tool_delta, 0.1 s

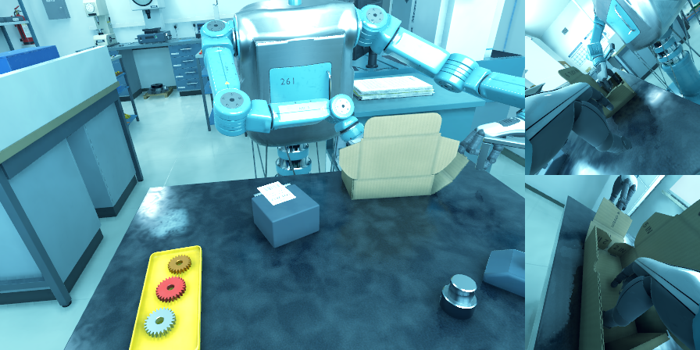R 274 460 768, 0 100 1, 82 0 -57, 37, tips 14 10 124, 15 81 125, 7 44 73. L 533 414 753, -34 94 -1, 94 34 0, 43, tips 15 -7 124, 16 -87 125, 6 -43 75. Base. Camera 477, -4 48 88, 100 8 0

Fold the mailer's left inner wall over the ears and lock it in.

R498498512500499500499t501501500i500501500m500500500 L500479502513498500491t500495500i500508500m500500500 B500500500
